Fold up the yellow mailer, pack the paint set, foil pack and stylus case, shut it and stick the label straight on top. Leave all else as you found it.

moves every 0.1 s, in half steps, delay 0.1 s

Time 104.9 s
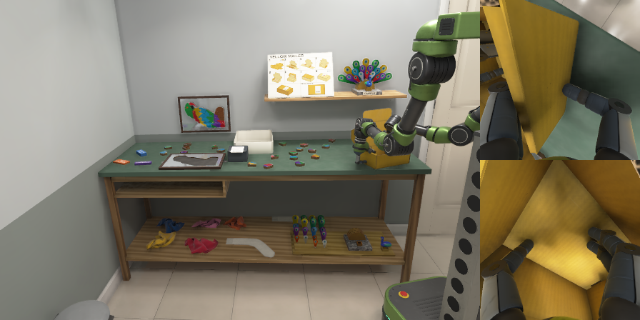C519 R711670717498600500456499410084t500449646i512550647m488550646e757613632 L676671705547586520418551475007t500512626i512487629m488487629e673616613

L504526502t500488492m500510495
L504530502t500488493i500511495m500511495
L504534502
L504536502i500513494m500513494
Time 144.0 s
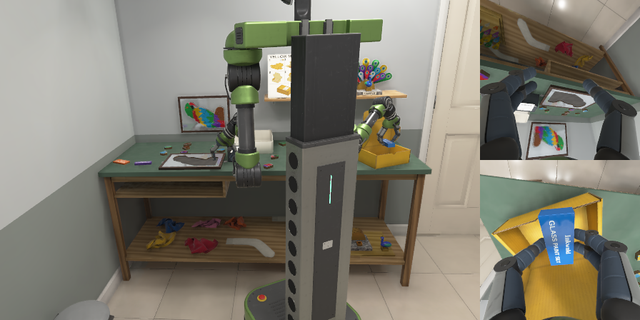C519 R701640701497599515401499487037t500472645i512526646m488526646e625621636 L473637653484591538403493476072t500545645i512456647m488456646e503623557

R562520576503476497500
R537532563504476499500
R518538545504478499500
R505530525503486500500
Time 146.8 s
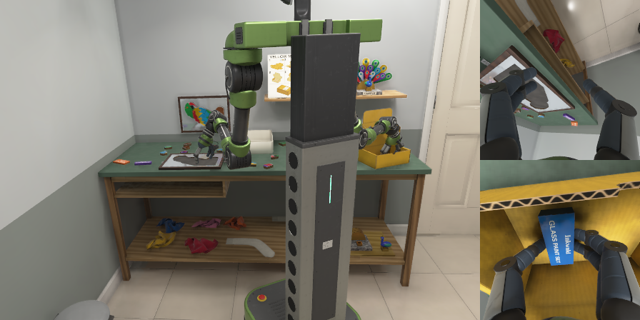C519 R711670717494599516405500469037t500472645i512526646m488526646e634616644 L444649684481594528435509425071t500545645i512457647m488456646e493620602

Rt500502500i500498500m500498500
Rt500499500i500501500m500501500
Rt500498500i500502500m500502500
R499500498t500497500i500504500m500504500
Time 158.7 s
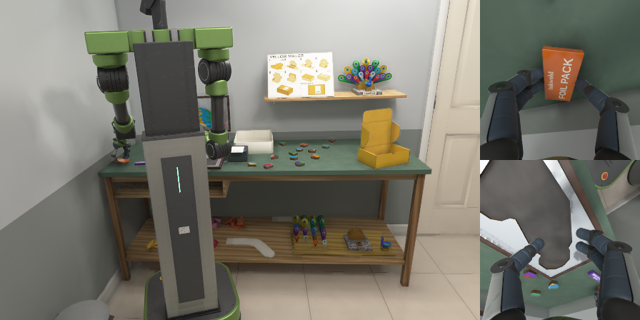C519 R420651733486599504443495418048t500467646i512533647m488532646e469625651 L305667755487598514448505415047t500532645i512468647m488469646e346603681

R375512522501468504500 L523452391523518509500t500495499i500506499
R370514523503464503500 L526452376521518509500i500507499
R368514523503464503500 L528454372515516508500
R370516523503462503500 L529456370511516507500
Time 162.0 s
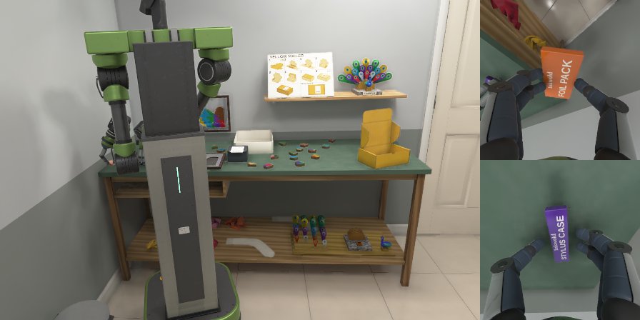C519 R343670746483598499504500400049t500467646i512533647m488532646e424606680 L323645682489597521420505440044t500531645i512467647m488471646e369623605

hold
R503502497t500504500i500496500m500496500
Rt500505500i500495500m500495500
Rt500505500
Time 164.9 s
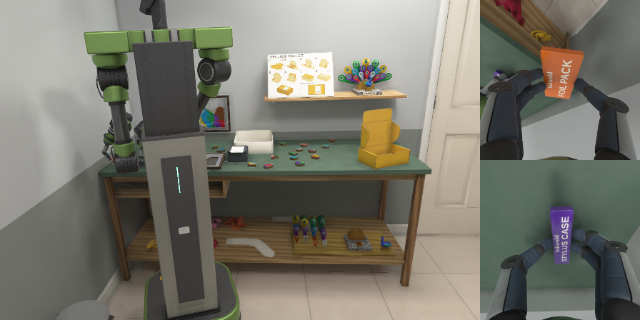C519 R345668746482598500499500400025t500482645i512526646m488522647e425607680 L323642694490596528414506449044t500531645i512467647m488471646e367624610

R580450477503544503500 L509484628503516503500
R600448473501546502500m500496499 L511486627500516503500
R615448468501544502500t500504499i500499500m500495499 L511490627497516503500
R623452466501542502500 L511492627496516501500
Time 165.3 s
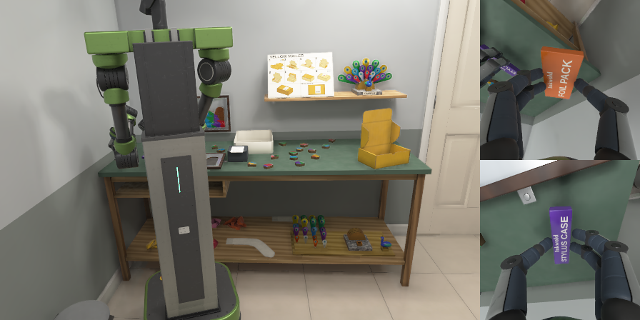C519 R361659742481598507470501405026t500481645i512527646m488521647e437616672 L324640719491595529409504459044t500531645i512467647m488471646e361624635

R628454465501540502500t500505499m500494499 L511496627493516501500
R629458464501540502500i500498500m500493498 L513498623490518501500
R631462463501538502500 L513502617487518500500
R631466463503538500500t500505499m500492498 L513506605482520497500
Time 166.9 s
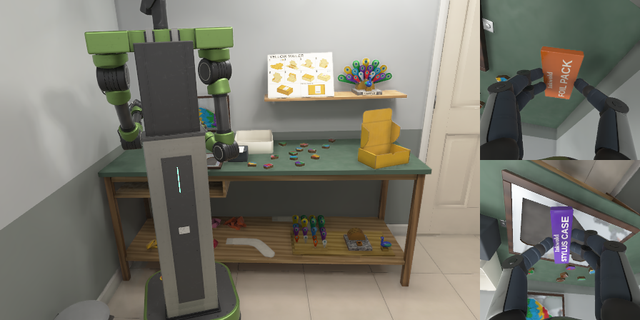C519 R436644720491596526407502463024t500482646i512525646m488522647e478624640 L327641753497599513403500477044t500531645i512467647m488471646e357613668

Rm500494498
R500498497500500500500t500503499
hold
B500499500
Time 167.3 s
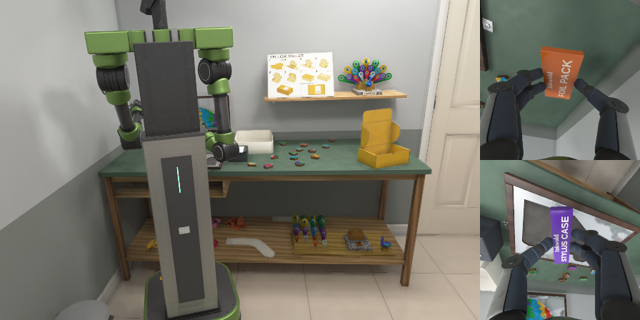C519 R436644720491596526407501464025t500482646i512526646m488521647e478624640 L327642753497599513403500477044t500531645i512467647m488471646e357613668

R500500500 B499497500
B497494500
B495490501
B494486501
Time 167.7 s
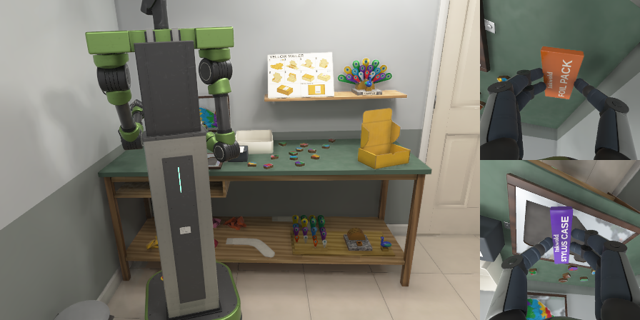C519 R438645720492596526407502464025t500482646i512526646m488521647e479624640 L329642753497599513403500477044t500531645i512467647m488471646e358614668

R505498496 B493482501
B491479501
B489476501
B488473501
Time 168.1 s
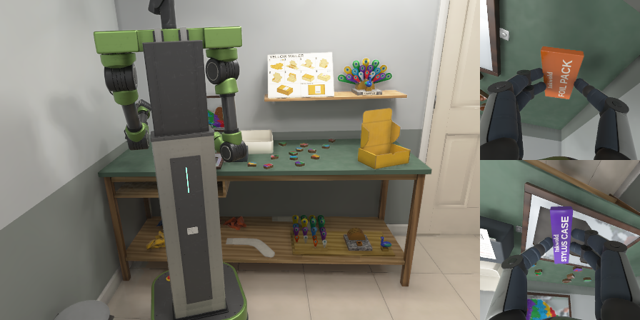C519 R448645718492596526407502464025t500482646i512526646m488521647e490624638 L339642750497599513403500477044t500531645i512467647m488471646e369614666

B487470501
B486467502
B485464502
B483461502
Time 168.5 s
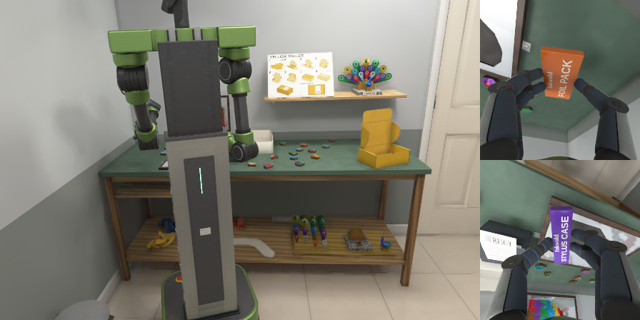C519 R463644715492596526407502463025t500482646i512526646m488521647e506624636 L353642747497599513403500476044t500531645i512467647m488471646e384614663

B482458502
B481455502
B480453502
Lt500496500m500500501 B478450502
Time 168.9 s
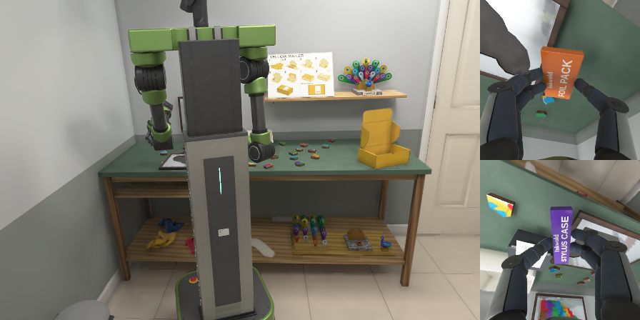C519 R480644713491596526407502463025t500482646i512526646m488521647e521624633 L371642744497599513403500476044t500531645i512467647m488471646e399614660

B477448502
Li500508499 B477446502
B476444503
B475441503
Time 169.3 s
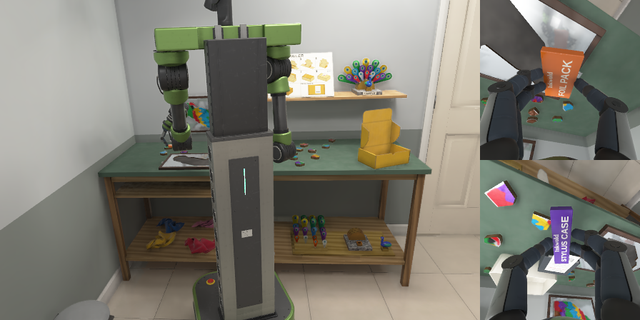C519 R508644708491596526408502462025t500482646i512526646m488521647e552624629 L398642738497599513403500475044t500531645i512468647m488471647e430614654

B474439503
B473438503
B473437503
B472436503
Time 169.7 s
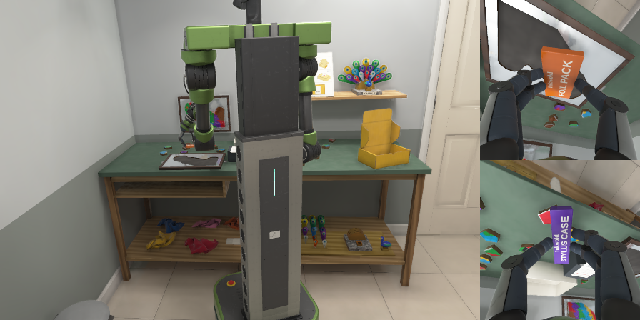C519 R533645704491596526408502461025t500482646i512526646m488521647e574624626 L423642733496599513403500474044t500531645i512468647m488471647e452614650

B472434503
B471433503
B471432503
B471432503
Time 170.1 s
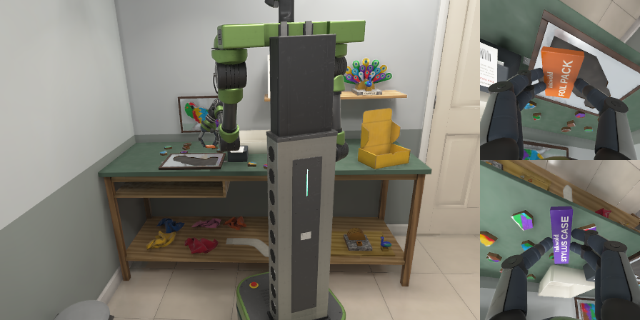C519 R563645700491596526408502460025t500482646i512526646m488521647e605624622 L453642728496599513404500473044t500531645i512468647m488471647e482614645

B471431503
B470431503
B470431503
B470431503
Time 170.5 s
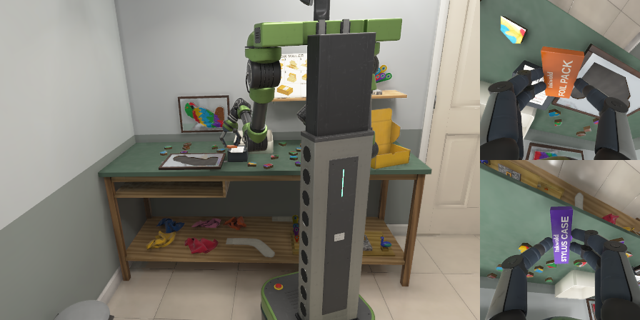C519 R595645695490596526409502459025t500482646i512526646m488521647e637624618 L485642722496599513404500472044t500531645i512468647m488471647e515614640

B470431503
B471432503
B471432503
B471433503
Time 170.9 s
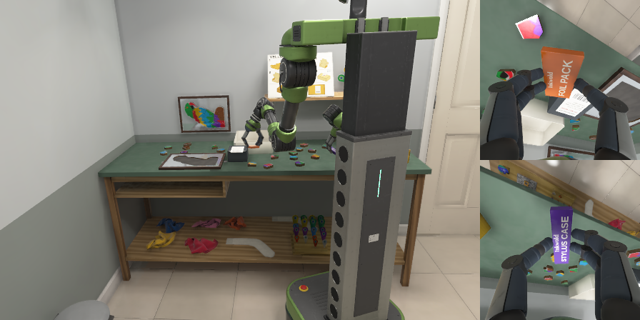C519 R627644691490596526409502459025t500482646i512526646m488521647e670624614 L516641717496599513404500472044t500531645i512468647m488471647e547614635

B471434503
B472435503
B473436503
B474437503
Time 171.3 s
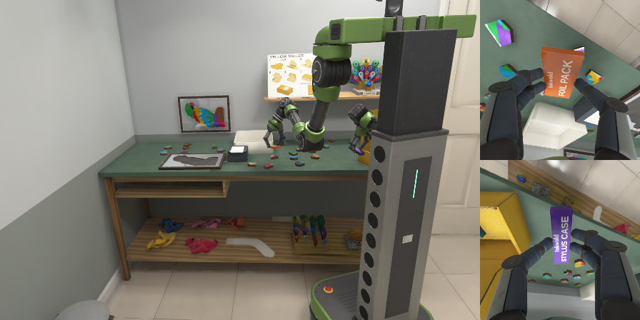C519 R658644687490596526409502458025t500482646i512526646m488521647e701624611 L547641713496599513404500471044t500531645i512468647m488471647e578613630

B474439503
B474441503
B475443503
B476445502
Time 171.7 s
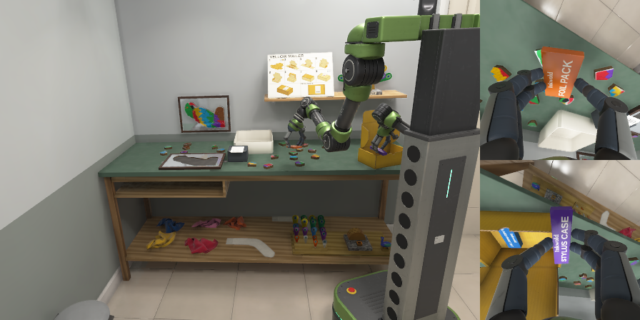C519 R686645685490596525410502457025t500482646i512526646m488521647e730624608 L575642709496599513405500470044t500531645i512468647m488471647e607613627

B477447502
B479449502
B480452503
B480454502
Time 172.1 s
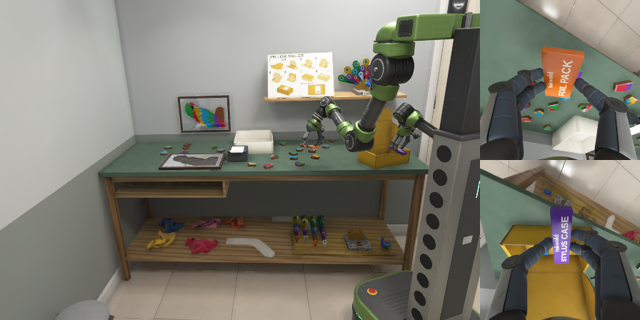C519 R710644682489596525410502456025t500482646i512526646m488521647e756624606 L599641705496599513405500469044t500531645i512468647m488471647e632613624

Lt500495499i500508498m500501499 B481457502
B483460502
B484463502
B485466501
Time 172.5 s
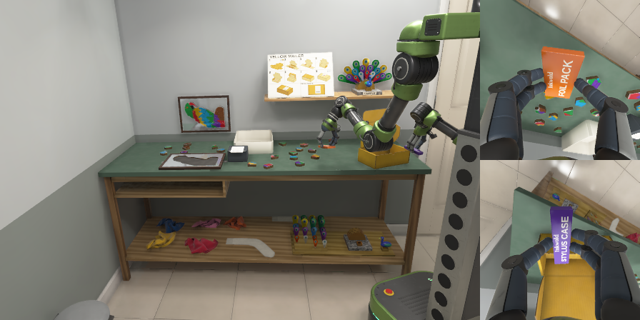C519 R730644680489596525410502456025t500482646i512526646m488521647e776624604 L618641703495599513405500469044t500531645i512468647m488472646e653613621

B486469501
B488472501
B490475502
B491478501
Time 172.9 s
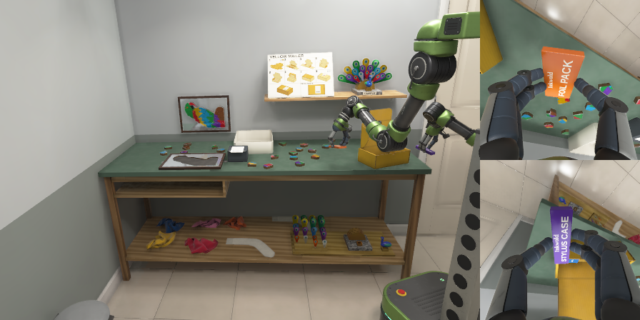C519 R744644679489596525410502455025t500482646i512526646m488521647e791624603 L632641701495599513405500468044t500531645i512468646m488472646e668613620

B492481501
B493485501
B495489501
B497492500
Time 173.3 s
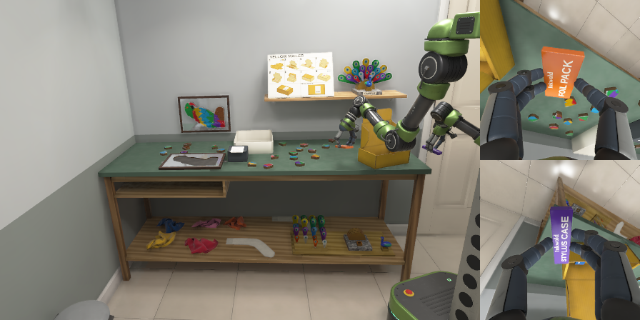C519 R752645678489596525411501455025t500482646i512526646m488521647e801624603 L641641700495599513405500468044t500531645i512468646m488472646e678613619

B498496500
hold
hold
hold
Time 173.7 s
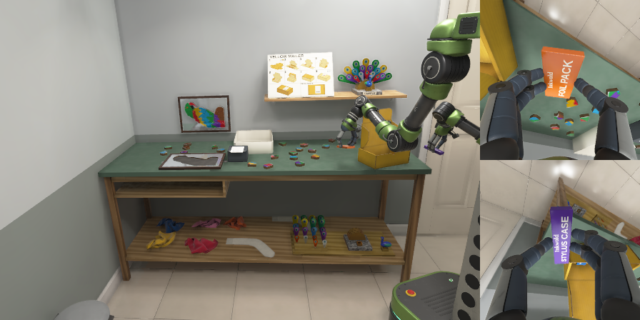C519 R753645678489596525411502455025t500482646i512526646m488521647e803624602 L642642700495599513405500468044t500531645i512468646m488472646e679613618

hold
hold
L507478496515500506500
L513458494530500511500
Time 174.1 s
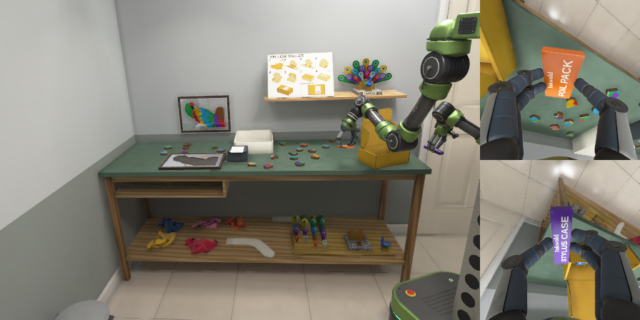C519 R753645678489596525411502455025t500482646i512526646m488521647e803624602 L641641700495599513405500468044t500531645i512468646m488472646e679614618

L525444489540500513500
L537438487543500513500
L551436489544500515500
L562434489544500515500
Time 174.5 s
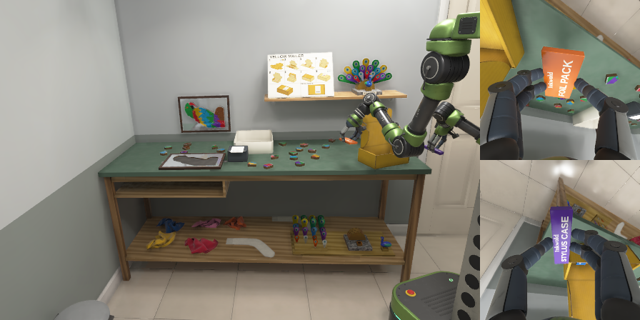C519 R753644678489596525411502455025t500482646i512526646m488521647e803624602 L647631699487591539405500468044t500531645i512468646m488472646e684619607

L578434489544500515500
L592432491544502515500
L607436490540502513500
L618444494535502510500
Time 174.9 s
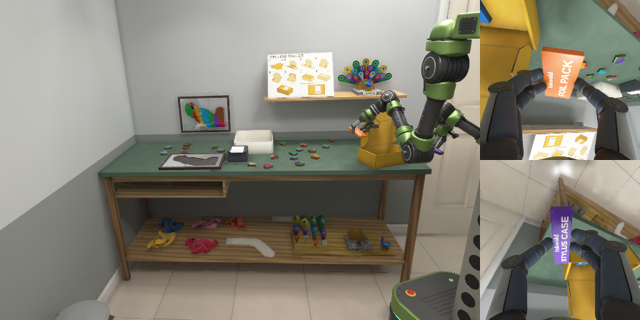C519 R753645678489596525411502455025t500482646i512526646m488521647e803624602 L659620698480578559405499468044t500531645i512468646m488472646e688622599

L626464500524500506500
L628488509
L616520520493500498500
L597552528478502493500
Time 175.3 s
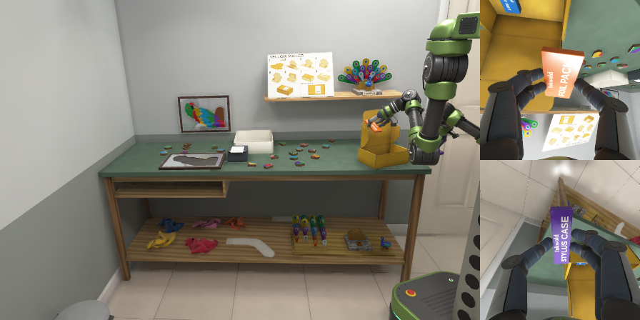C519 R753644678489596525411502455025t500482646i512526646m488521647e802624602 L681615699477569568405500468044t500531645i512468646m488472646e694622595

L567574530466502487500
L541584530460502487500
L520584527459500485500
L509580523463500487500i500507499m500502500
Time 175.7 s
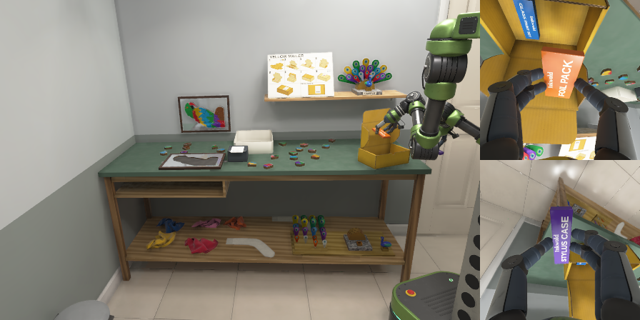C519 R753645678489596525411502455025t500482646i512526646m488521647e802624603 L692628705482583553405499469044t500531645i512468646m488472646e698620604

L504572520467500489500
L501566517471502491500
L497558515475500489500
L496552514479500491500
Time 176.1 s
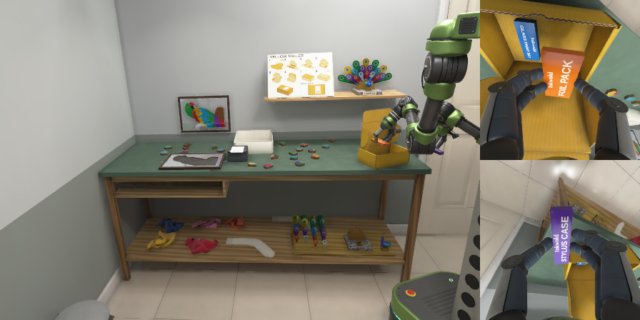C519 R753645678489596525411502455025t500482646i512526646m488521647e803624602 L693641708488593535405499469043t500531645i512468647m488473646e699616613

L496534508486500493500
hold
hold
hold
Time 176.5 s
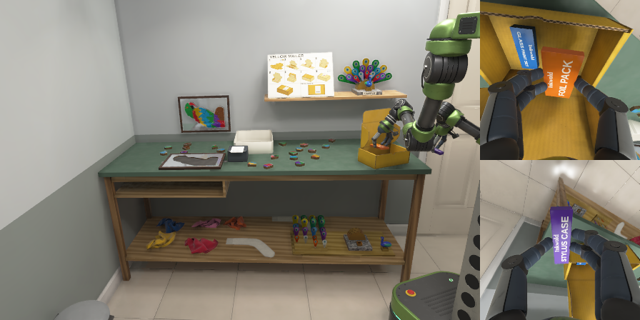C519 R753645678489596525411502455025t500482646i512526646m488521647e803624602 L693647710491596528405500469043t500531645i512468647m488473646e698614617

hold
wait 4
L497526497
L496554495
L496576495
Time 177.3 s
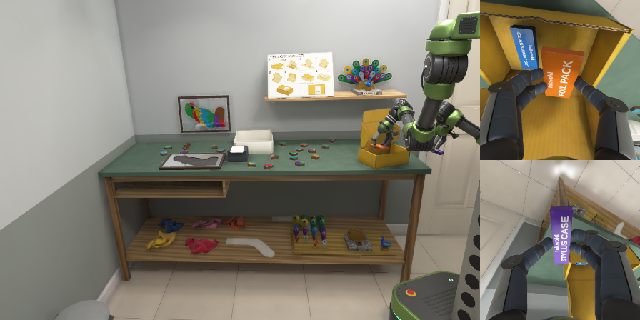C519 R753645678489596525411502455025t500482646i512526646m488521647e803624602 L693649710491596528405500469043t500531645i512468647m488473646e698615616

L497578497
L500570497
L500560497
L500546497
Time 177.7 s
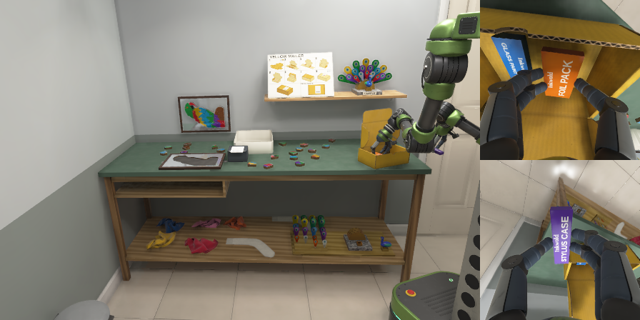C519 R753645678489596525411502455025t500482646i512526646m488521647e803624602 L692661710491596528405500469043t500531645i512468647m488473646e697615615

L500534497
L500524497
L500516497
L500510497
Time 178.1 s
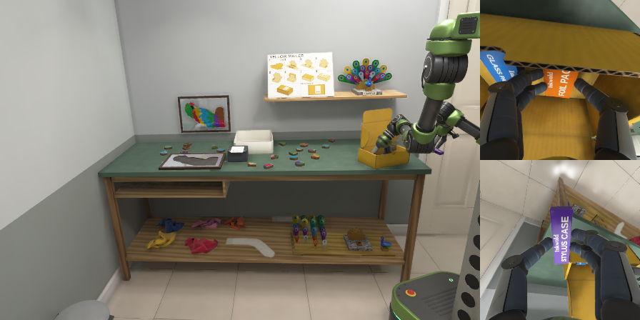C519 R753645678489596525411502455025t500482646i512526646m488521647e803624602 L692668709491596528405500469043t500531645i512468647m488473646e697616615

Lt500496499i500506499
Lt500499500i500502500
Lt500501500i500499500m500499500
L499500498498500501500t500502500i500498500m500497500
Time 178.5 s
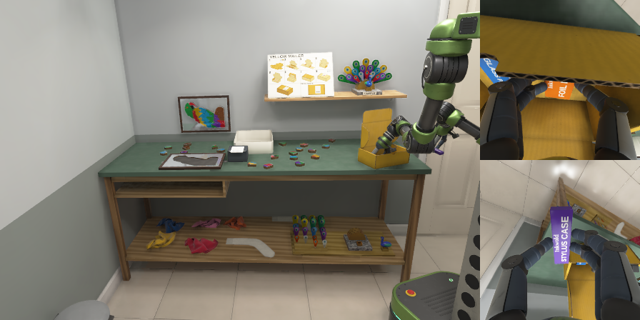C519 R753644678489596525411502455025t500482646i512526646m488521647e803624602 L693669709491595529405500469044t500531645i512468647m488473645e697616614

Lt500503500i500496500m500496501
Lt500504500i500495500m500494501
Lt500506500i500493500m500489501
Li500493500m500489501
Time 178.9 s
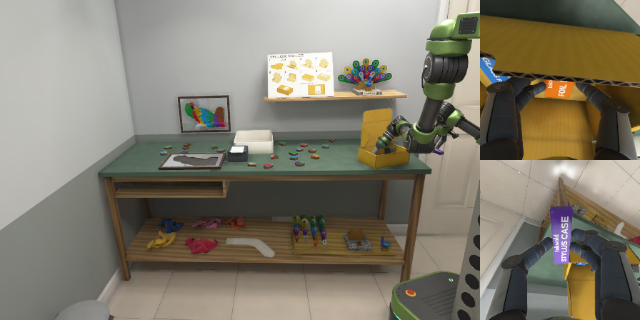C519 R753645678489596525411502455025t500482646i512526646m488521647e803624602 L692669709491596528405500469049t500534646i512465647m488470646e697616615

Lt500504500i500493500m500493501
Li500494500m500498500
Lt500502500i500495500m500501500
hold
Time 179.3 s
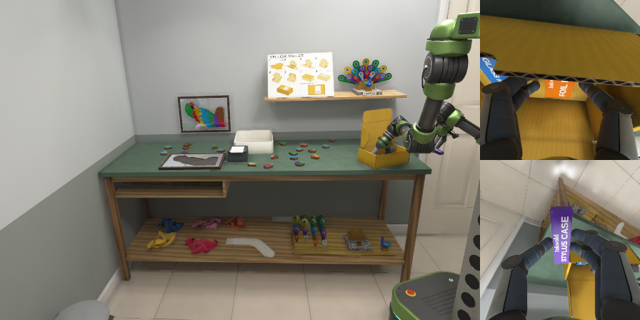C519 R753645678489596525411502455025t500482646i512526646m488521647e803624602 L692669709491596528405500469061t500539646i512460646m488461647e697616615

hold
Lt500499500i500500501m500501500
Lt500495499i500504500m500503499
L502490499t500494499i500505500m500504499
R497498503503500500500 L500478497t500501500i500504500m500499500
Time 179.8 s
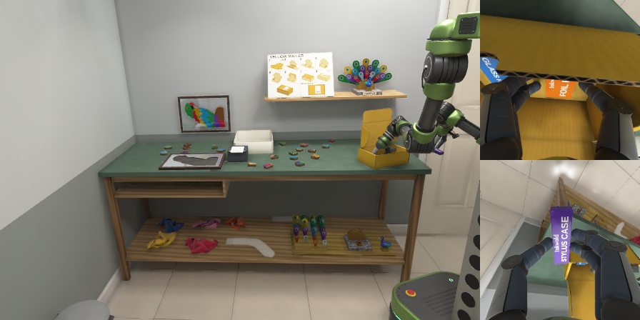C519 R753645678489596525411502455025t500482646i512526646m488521647e803624602 L692669709491596528405500469057t500536645i512460647m488464646e697616615

R477496525511502504500 L500452500
R455492552518502506500 L499430496502500499500t500506501i500498500m500495501
R433492575519504507500 L494404487506502495500t500506500i500495500m500494500
R419492587515504506500 L487392472511502488500t500505500
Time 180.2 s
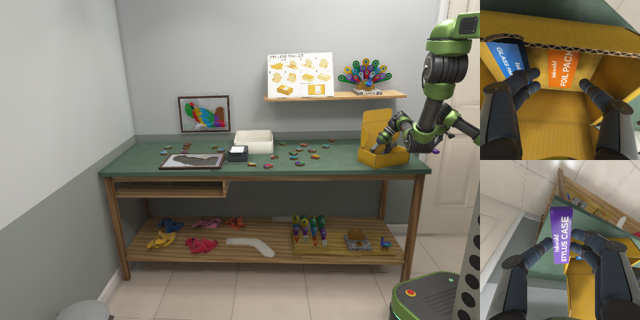C519 R749644684487594531410503456025t500482646i512526646m488521647e800624604 L693661709491595528405500469062t500540646i512461647m488461647e697616615

R412494591 L465400456509504477500
R408494589504502502500 L439424444504508465500
R405494586498502501500 L410460440498510457500
R404492581494504500500t500504499i500499500 L391490446494510455500
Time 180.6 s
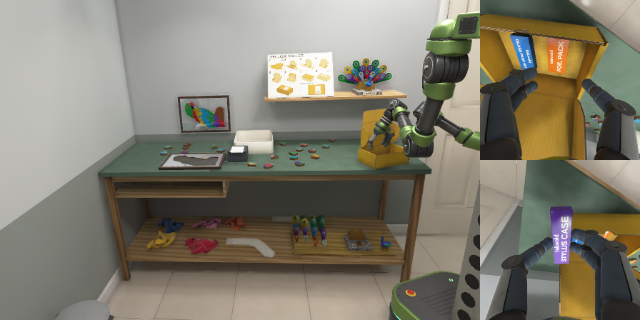C519 R733643700486592536409503458025t500482646i512526646m488521647e787624617 L686645702507594533405516472069t500544645i512457647m488457646e693618609

R404496576486504496500t500505498m500493498 L382516456489510457500
R411502568479504494500 L383532468485508458500
R426516555472504492500t500506498i500498499m500492498 L398540479481508459500
R447526540469504492500 L420538486480506461500
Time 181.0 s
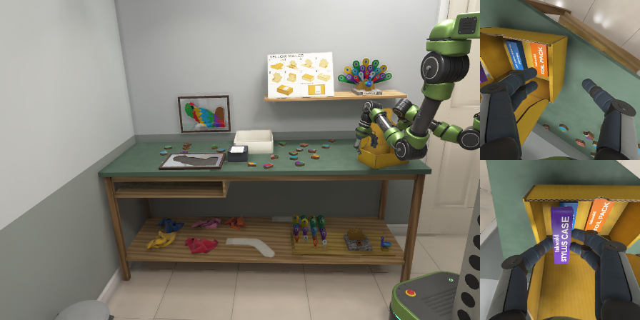C519 R717644713490596528408502460024t500482645i512525646m488521647e769619633 L667648695533591525411539475069t500544645i512457647m488457646e684620605

R471522522478502495500 L453524490486504475500
Ri500499500 L479510494
R502502499497500500500t500504499i500500501
Ri500501500m500493498
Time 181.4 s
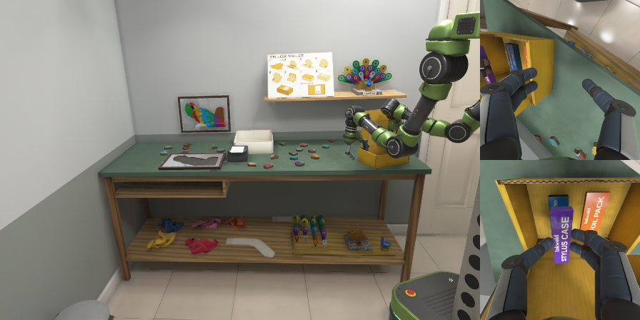C519 R711647717493599516408500461024t500482645i512525646m488521647e760612643 L658652693547586517417550474069t500544645i512457647m488457646e676617610

R503498497
Rt500503499m500494498 L503498500500500500500
hold
hold
